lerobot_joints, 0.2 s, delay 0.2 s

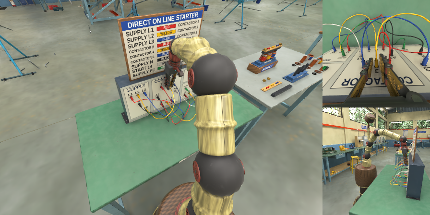R joints 20 19 16 74 5 61 -25, 690 -210 248, 19 1 -98, -7 100 0, 21. Torso joints 170. Base. Head -25 46. Camera 51 154 803, 62 -30 -72, -43 -90 0
{"j1.pos": 19.5, "j2.pos": 18.6, "j3.pos": 15.9, "j4.pos": 73.7, "j5.pos": 5.0, "j6.pos": 61.5, "j7.pos": -25.4, "grip.pos": 16, "t1.pos": 170.1, "forward.pos": 0.0, "left.pos": 0.0, "turn_left.pos": 0.0, "pan.pos": -25.4, "tilt.pos": 46.0}

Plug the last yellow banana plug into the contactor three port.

{"j1.pos": 21.2, "j2.pos": 15.0, "j3.pos": 15.7, "j4.pos": 76.0, "j5.pos": 5.3, "j6.pos": 63.0, "j7.pos": -27.0, "grip.pos": 16, "t1.pos": 170.1, "forward.pos": -0.1, "left.pos": 0.0, "turn_left.pos": 0.0, "pan.pos": -25.3, "tilt.pos": 46.1}
